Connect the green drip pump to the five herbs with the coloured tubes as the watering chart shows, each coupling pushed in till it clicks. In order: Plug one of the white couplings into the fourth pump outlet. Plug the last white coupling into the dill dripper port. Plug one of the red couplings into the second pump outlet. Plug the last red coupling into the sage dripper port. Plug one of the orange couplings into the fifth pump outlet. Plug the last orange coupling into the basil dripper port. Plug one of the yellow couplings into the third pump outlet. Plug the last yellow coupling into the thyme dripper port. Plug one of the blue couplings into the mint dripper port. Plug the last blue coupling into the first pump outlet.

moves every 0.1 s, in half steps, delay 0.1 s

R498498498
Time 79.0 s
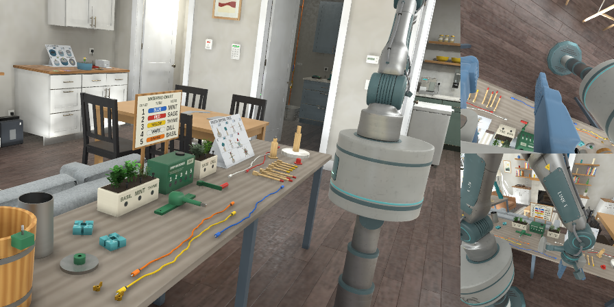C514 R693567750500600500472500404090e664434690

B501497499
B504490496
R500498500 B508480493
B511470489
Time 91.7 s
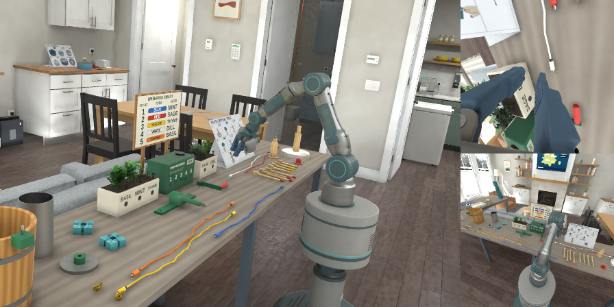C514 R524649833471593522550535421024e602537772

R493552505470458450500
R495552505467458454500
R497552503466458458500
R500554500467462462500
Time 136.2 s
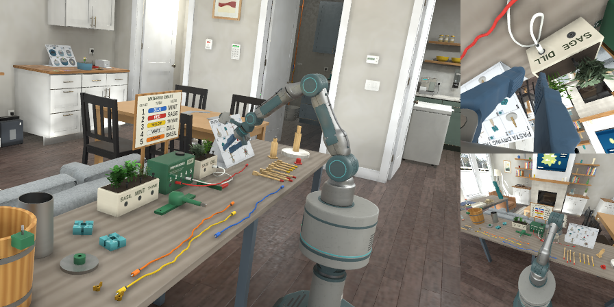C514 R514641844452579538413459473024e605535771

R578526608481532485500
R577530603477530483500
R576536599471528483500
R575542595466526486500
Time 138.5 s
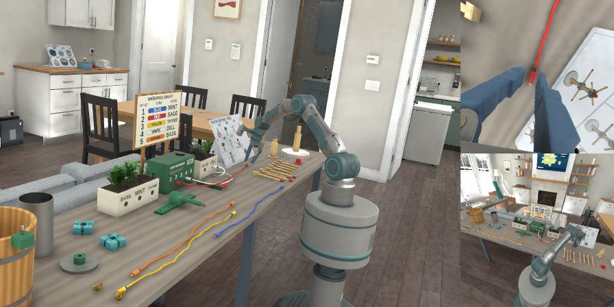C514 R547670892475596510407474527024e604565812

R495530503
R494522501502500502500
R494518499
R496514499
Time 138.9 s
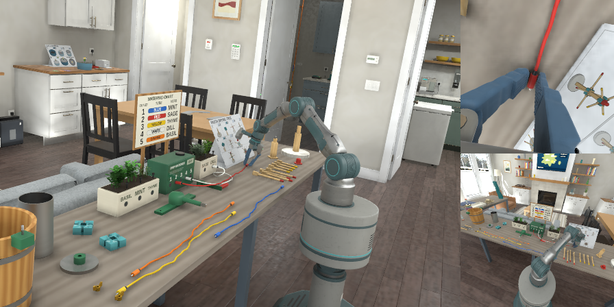C514 R546676893475596510408473527017e603568814

R498508500
R500504498
R501502496
hold
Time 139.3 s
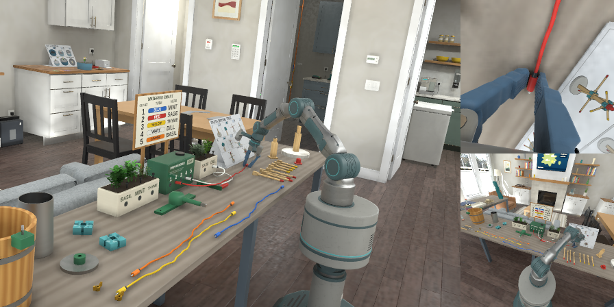C514 R546678894474596510408472527017e603569814

hold
R501502496500500498483
hold
hold
hold
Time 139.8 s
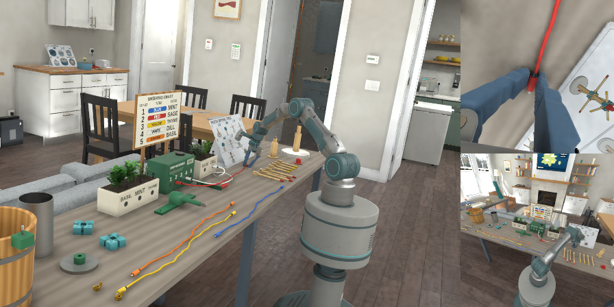C514 R546678894475596511408473527011e603569814

hold
hold
R501488494500498500500
R500466490
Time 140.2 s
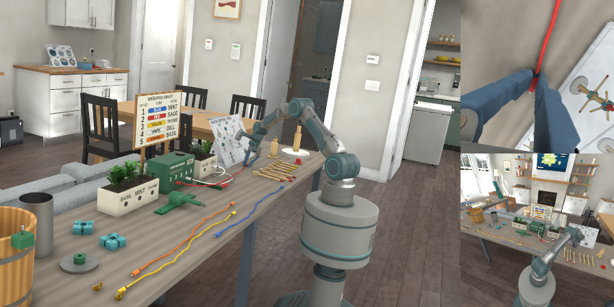C514 R546677893475596510407473526010e603569814

R498434479508488500500
R494408464520474500500
R490400451533462497500
R490406444543456491500
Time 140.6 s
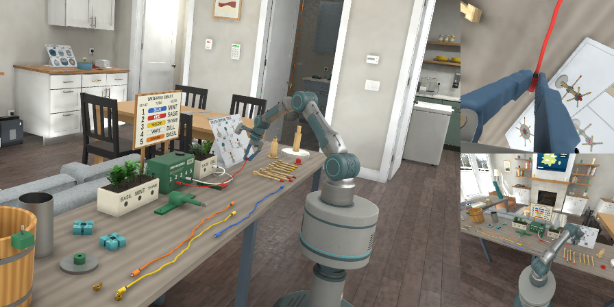C514 R544661887473594519405471507010e606555803

R486416442547454490500
R483422439549452492500
R478428432546450494500
R474432423544448495500
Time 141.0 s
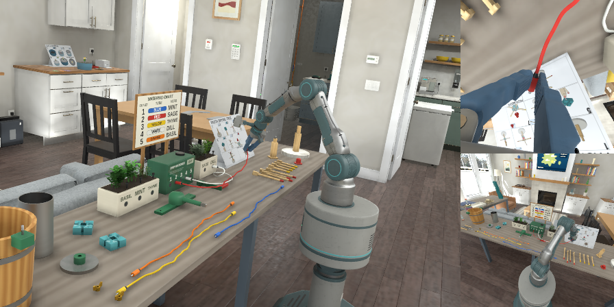C514 R541645875468585541408482465010e610539784

R466438413538446496500
R458446403532448493500
R448462394525450489500
R437480388517450487500
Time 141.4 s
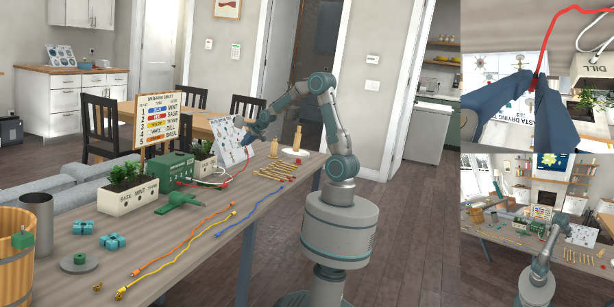C514 R532635855455576547428500431010e615531770

R432504384505456485500
R429528386496462481500
R430550390483470474500
R436566400471480467500
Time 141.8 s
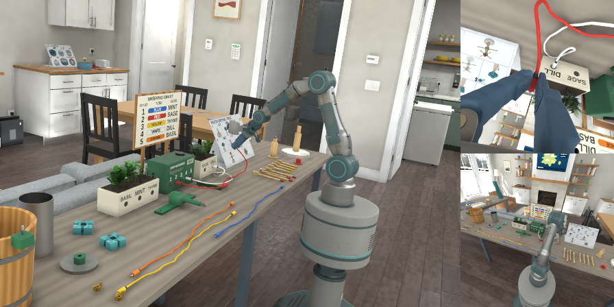C514 R518639833455583534450508414010e610531765

R442576411459488462500
R446582420451492462500
R444582430448492466500
R439584441453494471500
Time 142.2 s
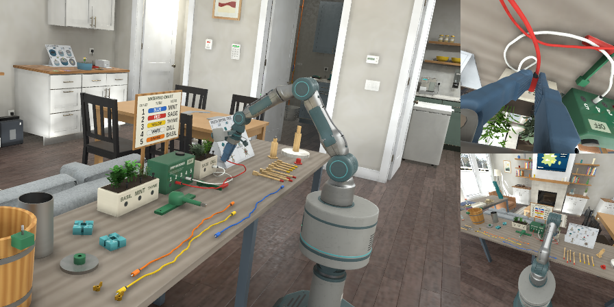C514 R506656816478597503457493410010e590544772

R439574460466498478500
R446556484482500488500
R464528498
R484510500498500502500
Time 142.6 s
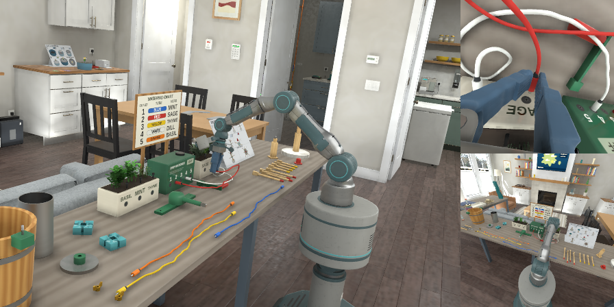C514 R495668811489599487457484411010e576560778

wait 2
R502498500
hold
R502498500
R502498502
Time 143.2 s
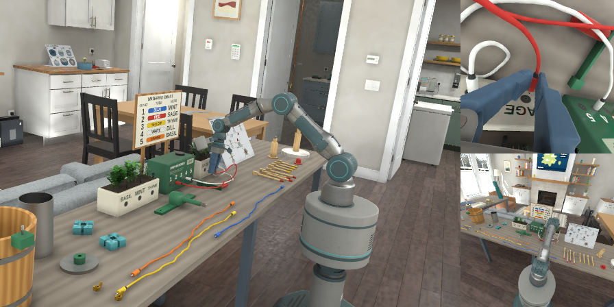C514 R494668812488598487458483411010e575561778

hold
hold
hold
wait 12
R497498503500502500500
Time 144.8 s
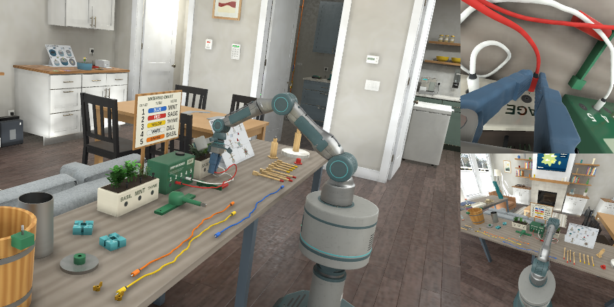C514 R494668812488598487458483411010e575561778

R490500508500504500500
R488500508
R488500506
R490496506
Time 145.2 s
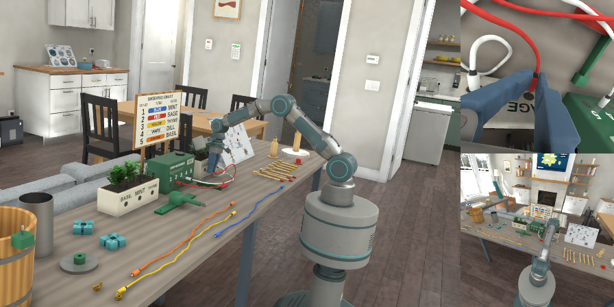C514 R492669814488598487456483412010e574564779

R490496506
R490496506
R488496508
R484496509
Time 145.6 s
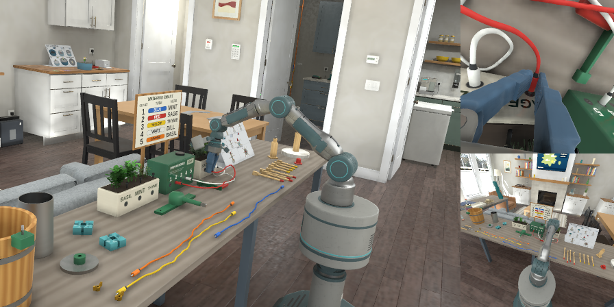C514 R490668815489598486456483412010e572566780

R481496510
hold
hold
R498498502
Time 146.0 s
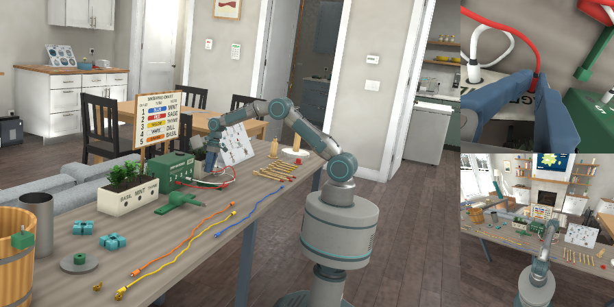C514 R489668815489598486456483412010e571568781

R504498499
R505498497
hold
hold
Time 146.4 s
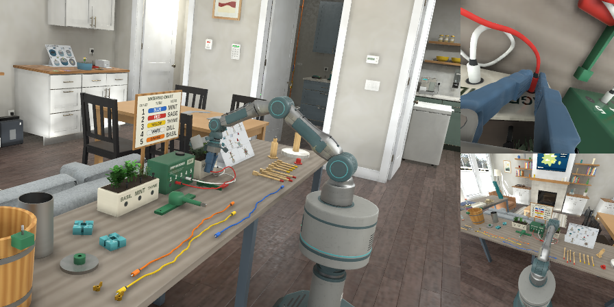C514 R489668815488598487456483412010e572566780

R504498499500500500514
hold
hold
hold
hold
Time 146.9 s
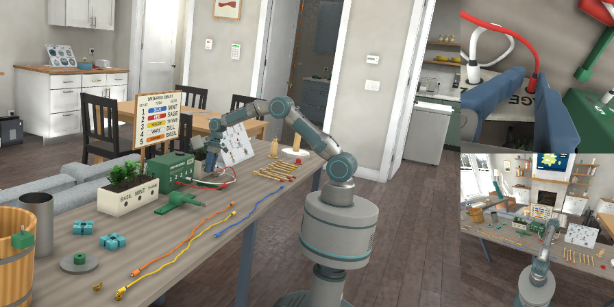C514 R489669815488598487456483412024e572566780

hold
R507486495500502500500
R515466489500504500500
R520440476507514506500
R522424458516530512500
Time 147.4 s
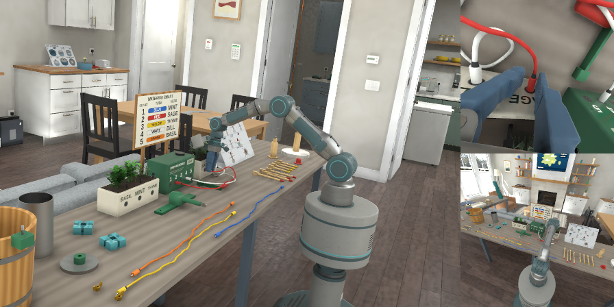C514 R491665814487598488454483413024e576559777

R522420439523542524500
R520426431525546534500
R519436422517544543500
R517444414506542548500
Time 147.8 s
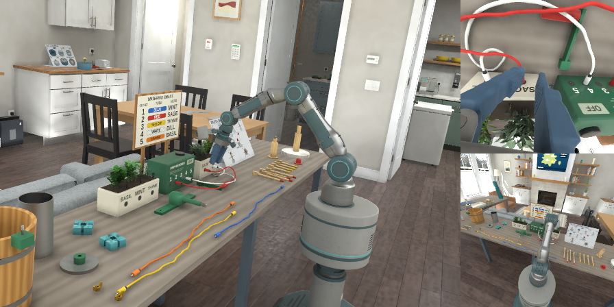C514 R495649801468594509433484427024e593538760

R521452406492542547500
R525460397479542540500
R531472390467542529500
R533486387459540518500
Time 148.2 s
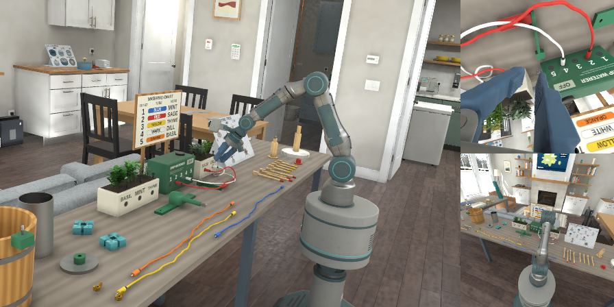C514 R499640781444581516423457452024e608529749

R538500385456540506500
R540512384456542496500
R542526384456542486500
R543538389460540477500
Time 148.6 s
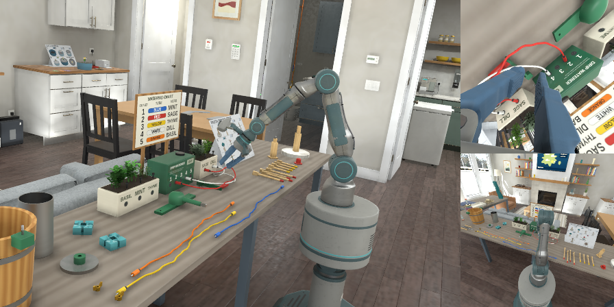C514 R507641757445583508417445492024e614526742

R541546399470538471500
R538552410485536468500
R536556422497534469500
R535568428508534473500
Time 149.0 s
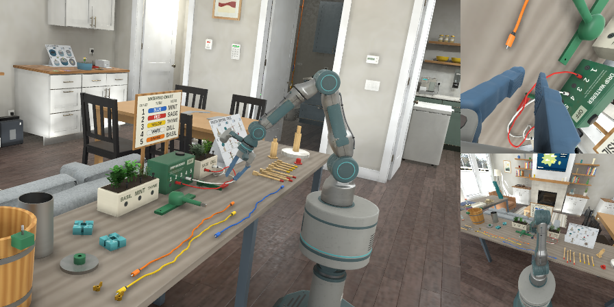C514 R515652737463593506410463525024e607529736

R529578435513532480500
R518574455509526488500
R509558479502518492500
R505532497
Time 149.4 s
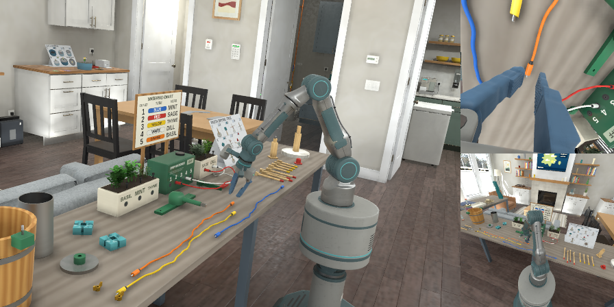C514 R519667725478596518413472541024e595535727

hold
hold
hold
R500510502500500500493
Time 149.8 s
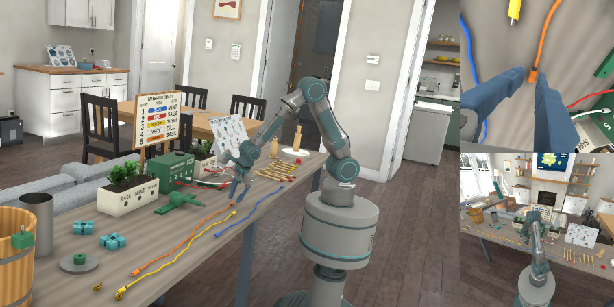C514 R519670725479596518414474543024e594536727

R497522503500498502500
R495526505
R497522505
R497518503500500500500
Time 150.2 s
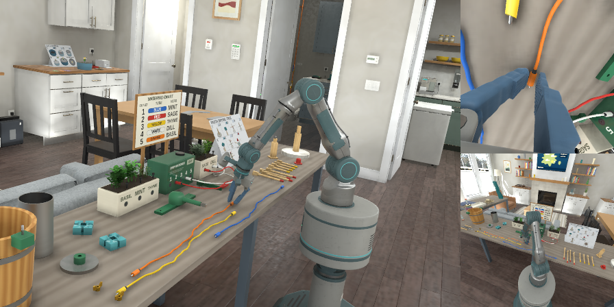C514 R518674726479596518413473542017e590539727

R500514502
R502510502
R502506502
hold
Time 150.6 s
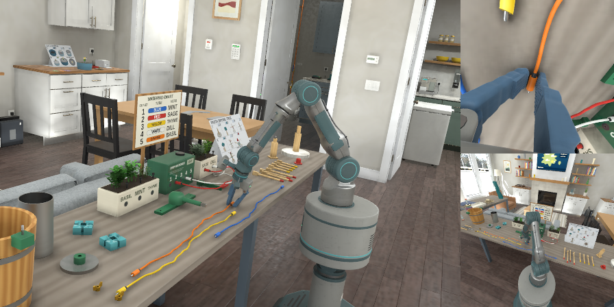C514 R518678726479596518413473542017e588540726

R502500500
hold
hold
R502500500500500500483
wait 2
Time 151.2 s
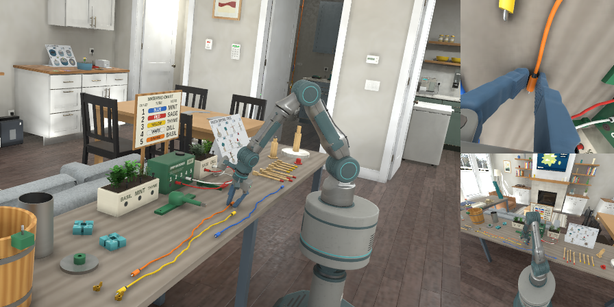C514 R518678726479596518414473542012e588540726

hold
hold
hold
R500488502
R499468504502498500500
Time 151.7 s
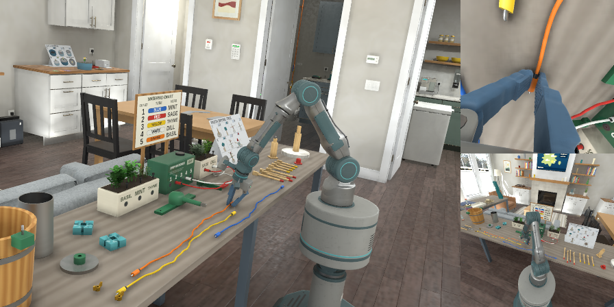C514 R518678726479596518414473542010e588540726

R493438511497488503500
R485414521492472508500
R479410530488464516500
R476426534489462522500
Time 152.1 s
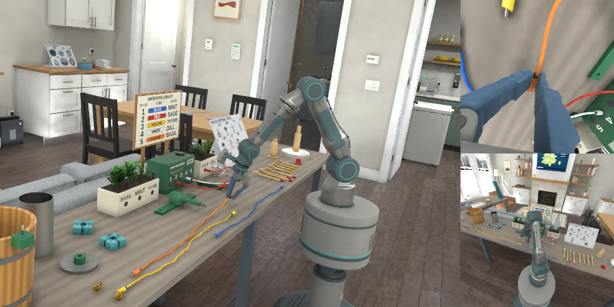C514 R515664729473596511410471531010e599533732

R474438533492464525500
R470440544504462528500
R467438558520456531500
R463450574531452525500
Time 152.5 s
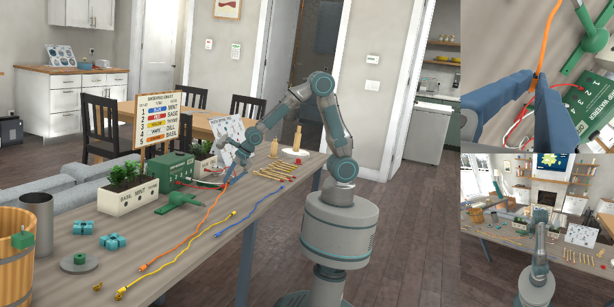C514 R509652738455589500411455507010e608528739

R459472585539450517500
R454498588542450505500
R453522584542450495500
R454540576536450484500
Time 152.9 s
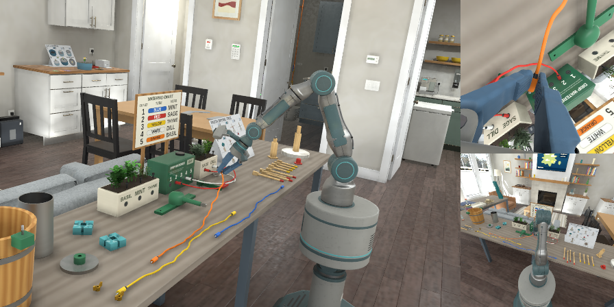C514 R500648755446584506421452463010e603531744

R456548568531450472500
R456548560525450462500
R457548554520452455500
R456548552512456454500
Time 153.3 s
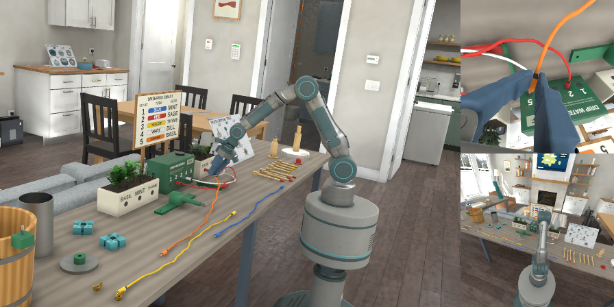C514 R489659770468594507436484425010e585542750

R452546549503458458500
R454538543498466471500
R458528534497476487500
R471512518498488498500
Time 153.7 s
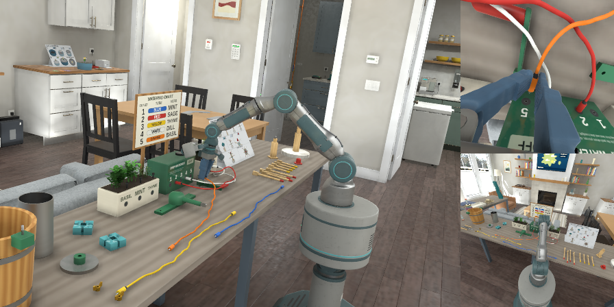C514 R480667778489599503453497412010e568560757

R488502508
hold
hold
hold
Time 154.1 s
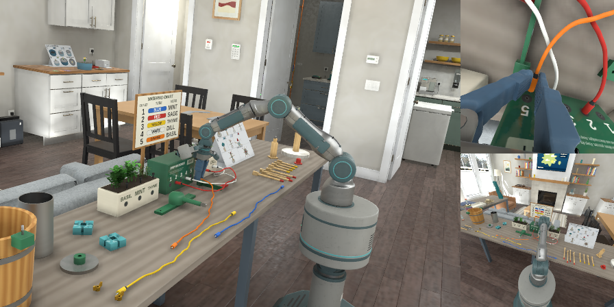C514 R477669779489599502456497410010e567561758

hold
R502498500500498500500
hold
hold
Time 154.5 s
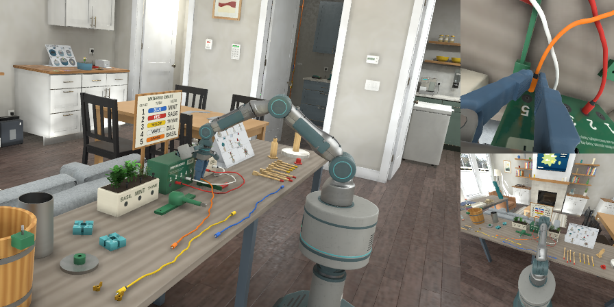C514 R477669780489599502457497410010e567562758

hold
hold
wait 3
R497496503500502498500
R492494508
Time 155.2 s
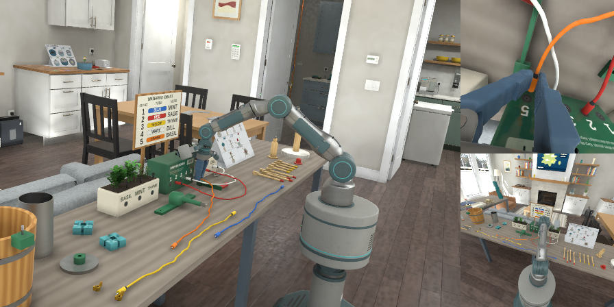C514 R477669780489599502456497410010e566562758

R488496510
R490496508
R490498506
R490498506
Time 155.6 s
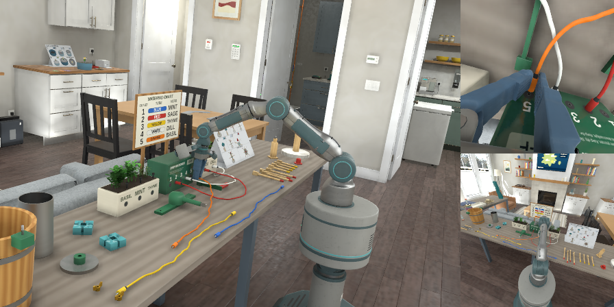C514 R474668781490599502456497410010e565565759

R490498508
R488496510
R485496511
R483496511500500502500
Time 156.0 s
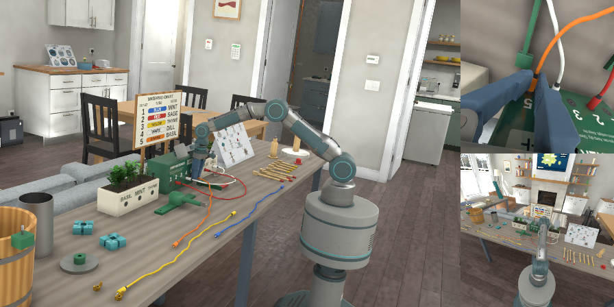C514 R473668782491600502456497410010e563567759

R485496511
hold
R500498502
R506498499
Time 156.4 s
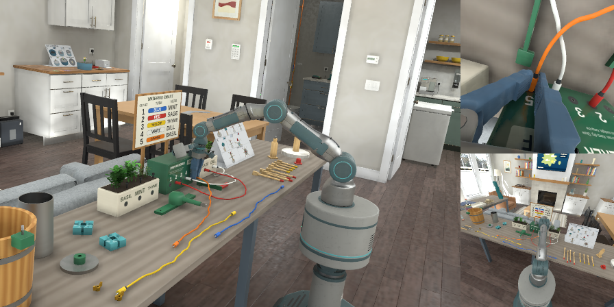C514 R472668782491600501456497410010e562568760

hold
R506498499
hold
hold
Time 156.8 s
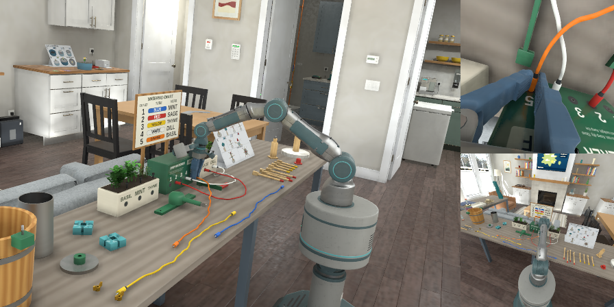C514 R472668783490599502456497410010e563567759

R506498499500500500514
hold
hold
hold
R509486498
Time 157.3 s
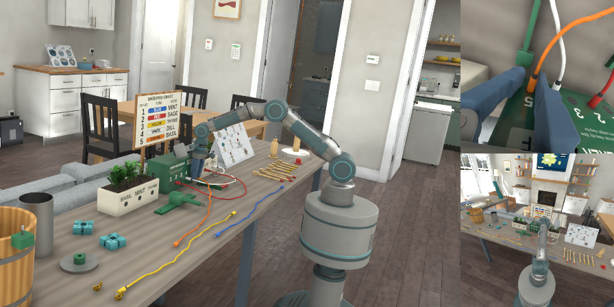C514 R472669782490599502456497410024e563567759

R514468491
R522446482503492513500
R529434472511482531500
R537430463518474547500
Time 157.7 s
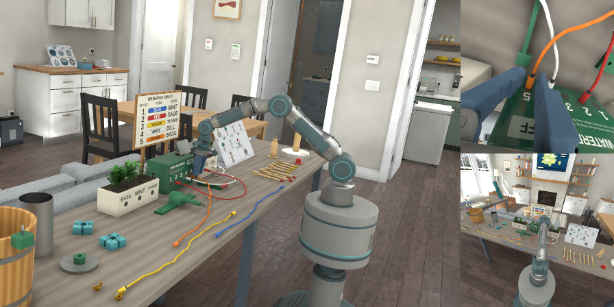C514 R476660779480598504462496408024e572555756

R541436456521470554500
R550446450522466550500
R563454440525460536500
R575462429526454520500
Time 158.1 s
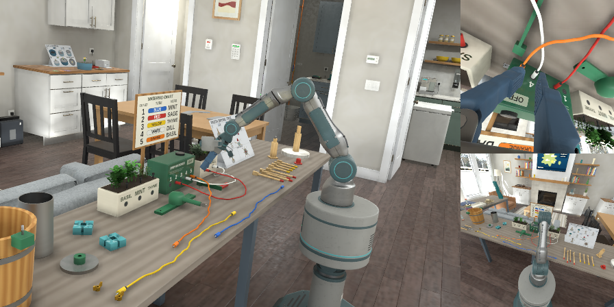C514 R486649768446584510486503401024e594536748

R583470422526450504500
R588478419525450491500
R588482419522450484500
R588484419520450486500
